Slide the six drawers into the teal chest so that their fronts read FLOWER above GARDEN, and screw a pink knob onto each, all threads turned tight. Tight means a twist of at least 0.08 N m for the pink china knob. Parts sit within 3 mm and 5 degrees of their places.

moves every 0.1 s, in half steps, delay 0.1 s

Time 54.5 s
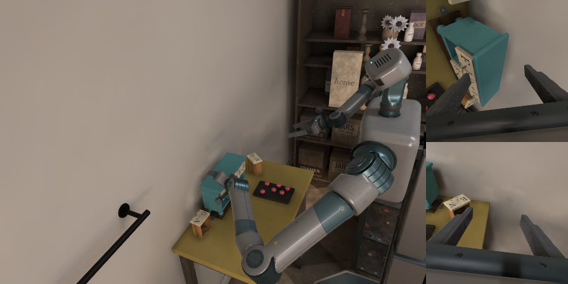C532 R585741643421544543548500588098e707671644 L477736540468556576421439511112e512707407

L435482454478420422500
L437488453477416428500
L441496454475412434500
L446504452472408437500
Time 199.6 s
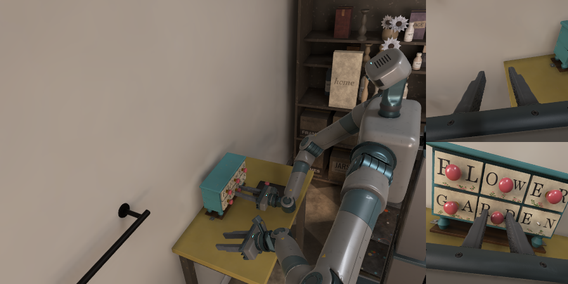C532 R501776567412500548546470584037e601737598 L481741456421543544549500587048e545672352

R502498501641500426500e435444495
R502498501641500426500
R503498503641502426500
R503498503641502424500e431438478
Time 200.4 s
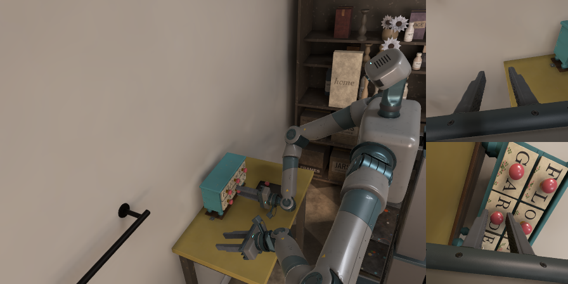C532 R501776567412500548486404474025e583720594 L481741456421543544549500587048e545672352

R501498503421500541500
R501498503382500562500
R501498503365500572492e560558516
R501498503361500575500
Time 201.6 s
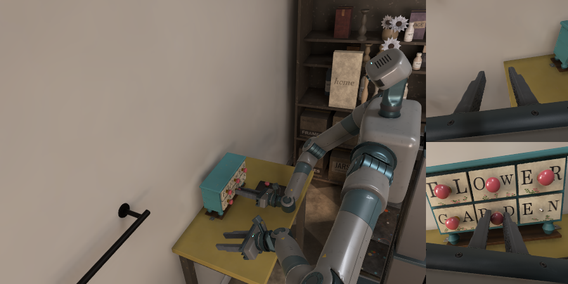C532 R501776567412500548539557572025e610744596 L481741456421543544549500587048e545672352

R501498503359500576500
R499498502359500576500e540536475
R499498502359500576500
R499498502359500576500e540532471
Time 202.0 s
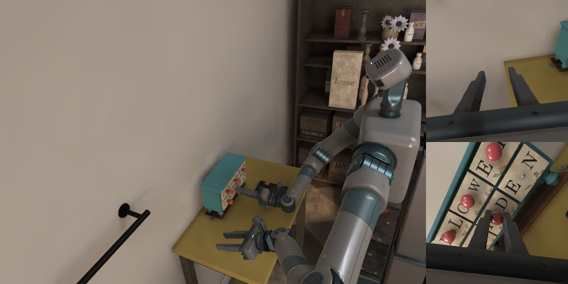C532 R501776567412500548503600507025e617750592 L481741456421543544549500587048e545672352

R499498502365500572500
R499498502401500552500
hold
hold
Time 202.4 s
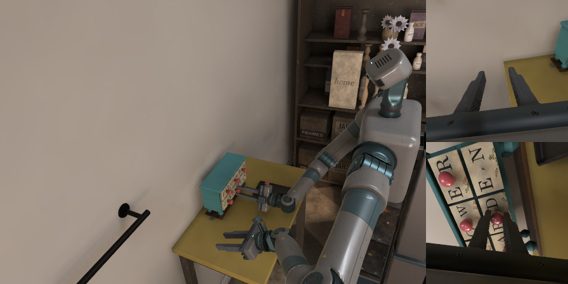C532 R501776567412500548476587457025e623755588 L481741456421543544549500587048e545672353

hold
hold
hold
R502498501544500477512e482486512
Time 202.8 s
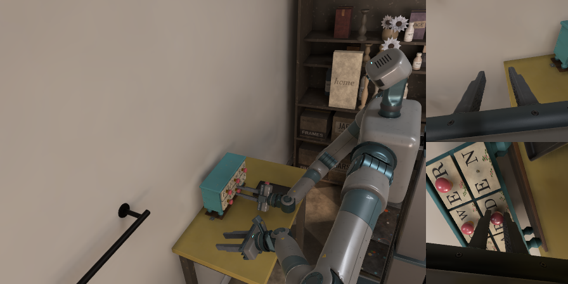C532 R501776567412500548476586456025e623755588 L481741456421543544549500587048e545672353

R502498501588500454500
R502498501624500434500e458468528
R504500500635500428500
R504498502639500425500e453462526
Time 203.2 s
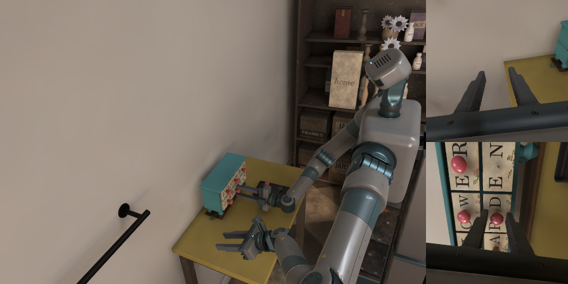C532 R500776567412499548504600509037e618751592 L481741456421543544549500587048e545672352

R504498502641502426500
R502496501641500424500e446458521
R503498499641500424500
R502498501641500424500e444454516
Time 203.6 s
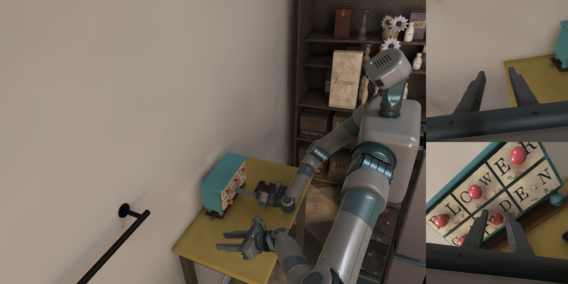C532 R501776567412500548540556573037e610745596 L481741456421543544549500587048e545672352

R504498502641500426500
R504498502642500426500e441450508
R504498502641500426500
R502498501641502424500
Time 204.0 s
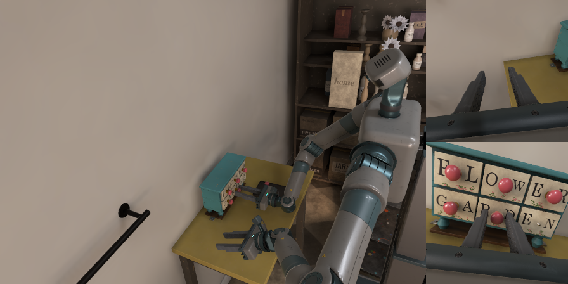C532 R501776567412499548546470584037e602737598 L481741456421543544549500587048e545672352

R502498501641502424500e435444495
R502498501641502424500
R501496503641500424500
R501498503641500424500e432438481
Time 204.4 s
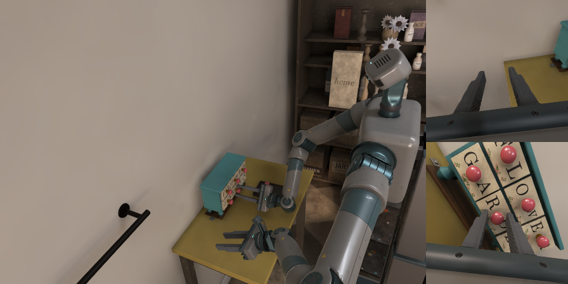C532 R501776567412500548518407532037e592728597 L481741456421543544549500587048e545671352

R503498503633500429500
R504498502597502449500
R504498502547502474481
R501498503478502511500
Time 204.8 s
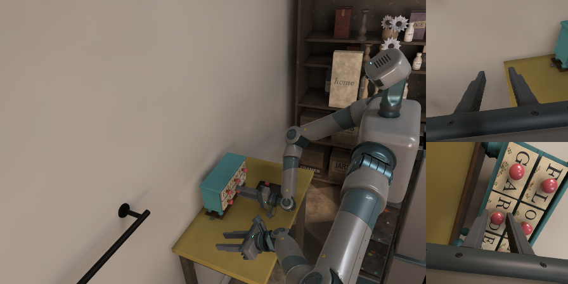C532 R501776567412499548487404475033e584721595 L481741456421543544549500587048e545671352

R501496503421500541500
R501498503382500562500
R501498503367500573500e559556515
R501498503361500575492
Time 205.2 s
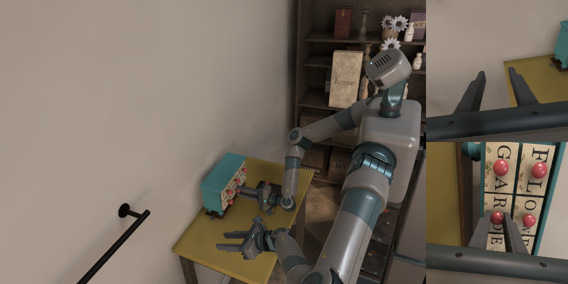C532 R501776567412500548519408534025e591727597 L481741456421543544549500587048e545672352

R499498502359500576500
R501498503359500576500e560554501
R501498503359500576500
R501498503359500574500
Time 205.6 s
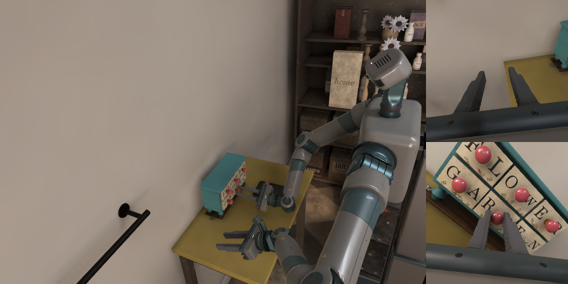C532 R501776567412500548544462581025e601736598 L481741456421543544549500587048e545671352

R499498502359500576500e554550490
R499498502359500576500
R499498502359500576500e548542483
R499498502359500574500
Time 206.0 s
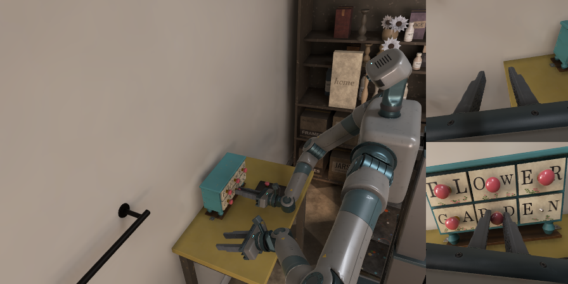C532 R501776567412500548542548577025e610744596 L481741456421543544549500587048e545672352

R499498502359500574500e546538478
R499498502359500576500
R499498502359500576500e541536474
R499498502359500576500
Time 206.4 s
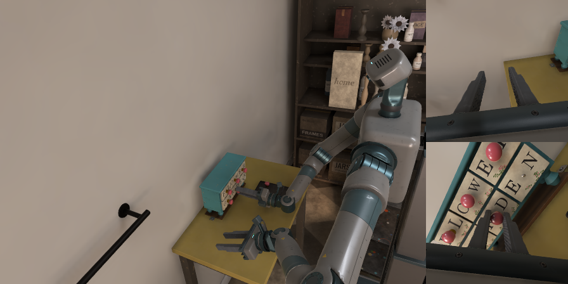C532 R501776567412500548509598517025e618751592 L481741456421543544549500587048e545672352

R499498502365500572500e534528475
R499498502401500552500
R499498502451500525512
R501498503522500489500
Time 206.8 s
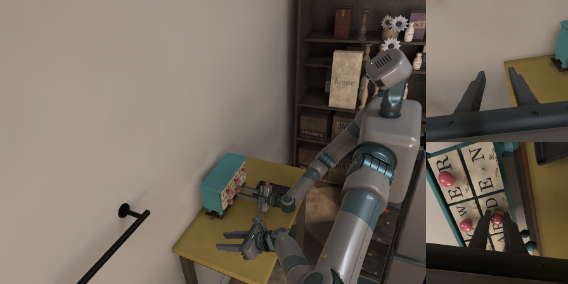C532 R500776567412500548477588459037e622754589 L481741456421543544549500587048e545672352

R502498501579500459500e476480516
R504498500616500437500
R504498500633500429500e457466526
R504498500639500425500
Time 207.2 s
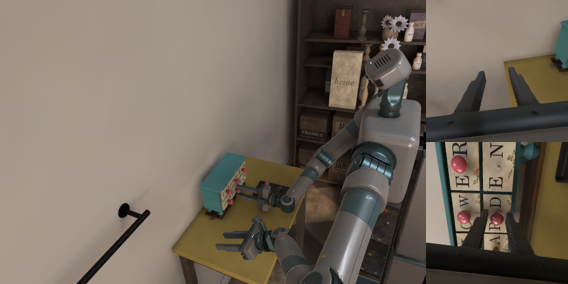C532 R500776567412500548504600508037e618751592 L481741456421543544549500587048e545672352

R504498502641500426500e451460525
R502498501641500424500
R502498501641500424500e447456519
R502498501641500424500
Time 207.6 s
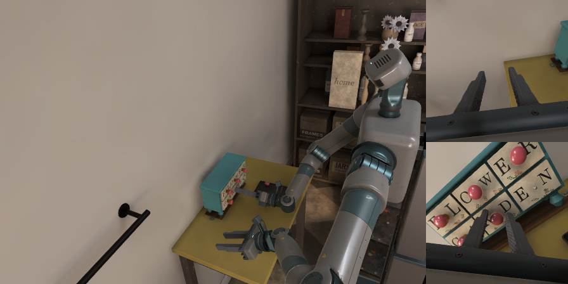C532 R500776567412500548540556573037e611745596 L481741456421543544549500587048e545672352

R502498501641500426500e443452513
R504498502642500426500
R504498502642500426500
R504498502641502424500e439446501
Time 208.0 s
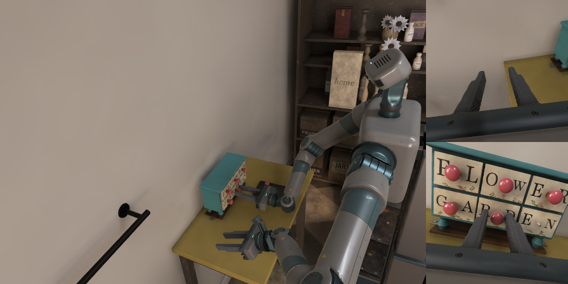C532 R501776567412499547545470584037e602737598 L481741456421543544549500587048e545672352

R502498501641502424500
R502496501641502424500
R501498503641502424500e434440488
R502496501641500426500
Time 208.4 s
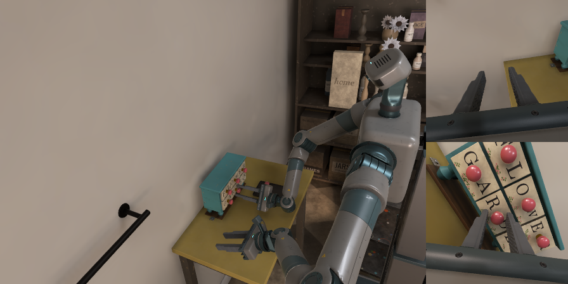C532 R501776567412500548518407532037e592728597 L481741456421543544549500587048e545671352

R503498503633500429500
R503498503597500447500
R503498503555502471500
R504498502522502488500
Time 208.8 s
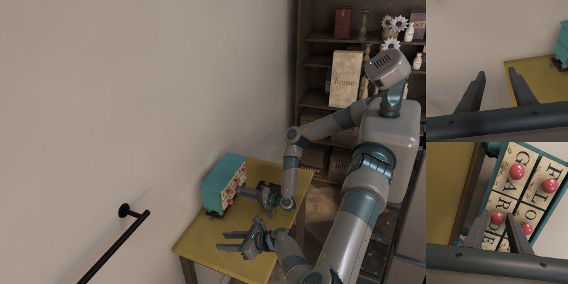C532 R500776567412500547486405474037e584721595 L481741456421543544549500587048e545672352

hold
hold
hold
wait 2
R500498500456500523481
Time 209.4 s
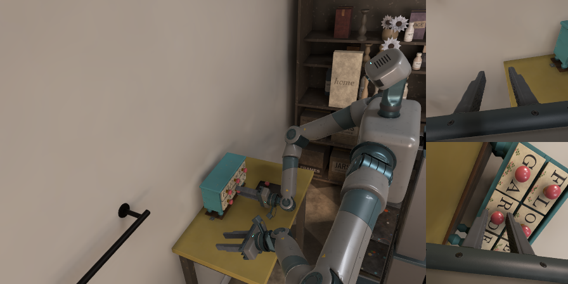C532 R501776567412500548484406471037e584721595 L481741456421543544549500587048e545671352

R499498502412500546500e536536513
R501498503378500567500
R501498503364500574500
R501498503361500575500e562558512
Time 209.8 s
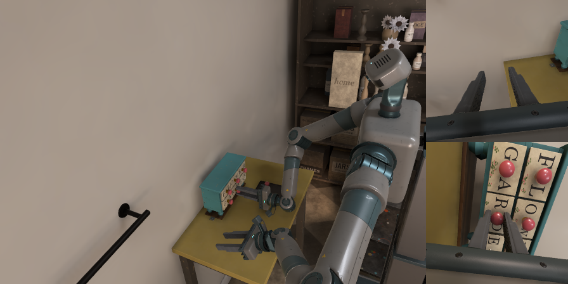C532 R500776567412500548509402516025e591728597 L481741456421543544549500587048e545671352

R501498503359500574492
R501498503359500576500
R501498503359500576500e558552496
R501500503359500576500
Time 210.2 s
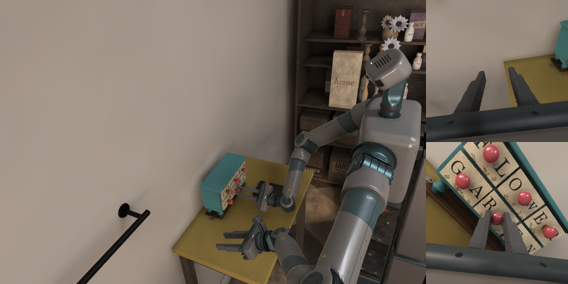C532 R500776567412500548542452577025e601737598 L481741456421543544549500587048e545672352

R501500503359500576500
R501500503359500576500e552546484
R501500503359500574500
R499500502359500574500e544538481
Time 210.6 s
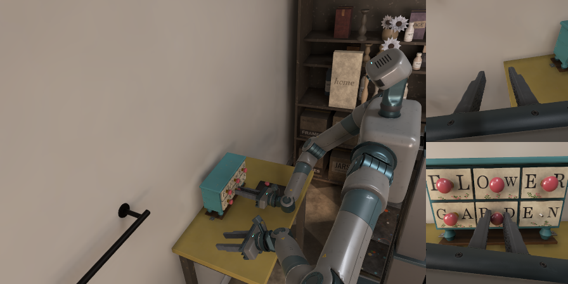C532 R500776567412499548544538581025e610744596 L481741456421543544549500587048e545672352

R499500502359500576500
R499500502357498575500
R499498502357498575500e541534474
R499498502359498576500
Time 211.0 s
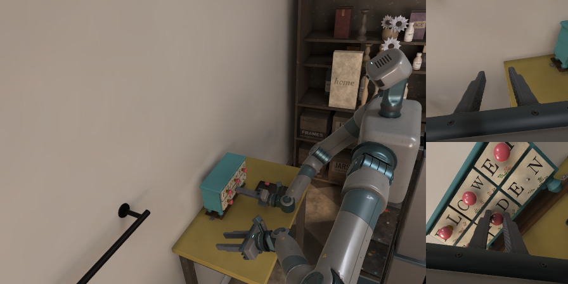C532 R500776567412500548508598516025e618751592 L481741456421543544549500587048e545672352

R499498502365500570500e533528472
R499498502402500551500
R499498502451500525512
R500498500520500489500
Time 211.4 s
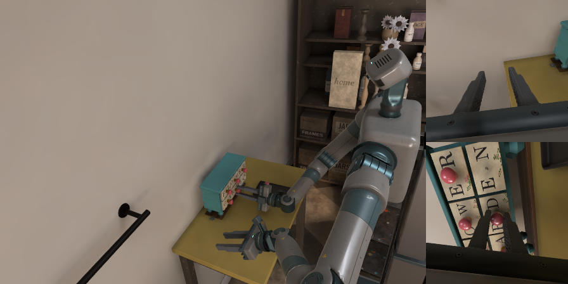C532 R500776567412500548477588459037e622755588 L481741456421543544549500587048e545672352

R503498499578500458500e474482515
R505498498618500438500
R506496500635500430500e456466528
R504498502641500426500
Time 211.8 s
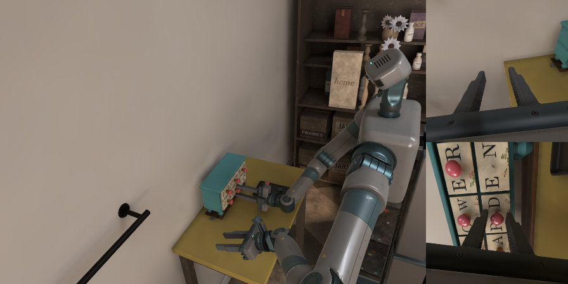C532 R500776567412500548504600509037e618751591 L481741456421543544549500587048e545672352

R504498502641500426500e451460525
R502498501641500424500
R502498501641502426500e447456519
R502498501641502426500
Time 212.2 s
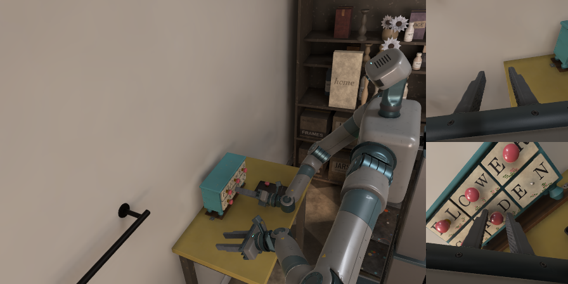C532 R500776567412500548536564567037e611745596 L481741456421543544549500587048e545672352

R502498501641502426500
R502498501641500424500e443450511
R504498502641500424500
R503496503641500424500e438444505
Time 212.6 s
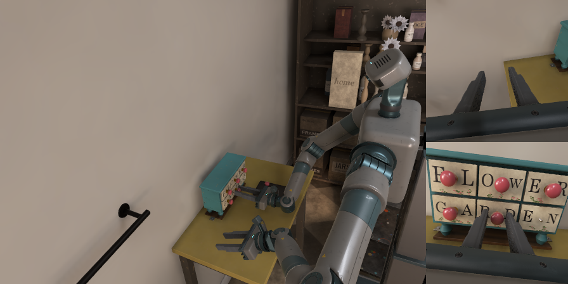C532 R500776567412499548547481586037e602738598 L481741456421543544549500587048e545671352

R504498502641502424500
R502498501641502424500e433442494
R502498501641502424500
R502496501641500426500
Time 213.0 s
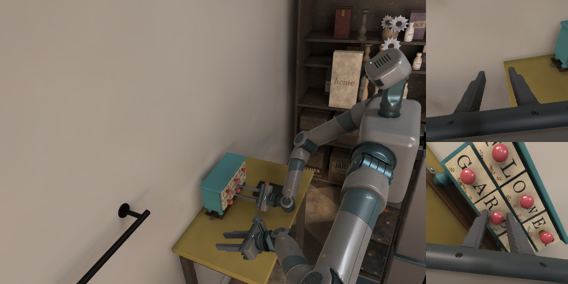C532 R500776567412500548523412541037e592729597 L481741456421543544549500587048e545672352

R501496503633500429500
R501498503597500447500
R503498503549502475481
R502498501478502511500e505506498
